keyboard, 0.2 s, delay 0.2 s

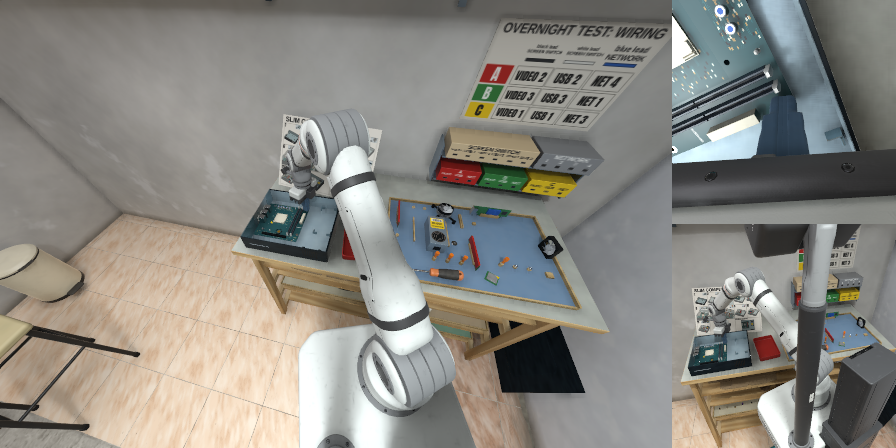R -121 652 639, 1 100 -1, 54 0 84, 0. Base. Camera 1536, 0 76 65, 100 0 0

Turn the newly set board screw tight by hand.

> e25
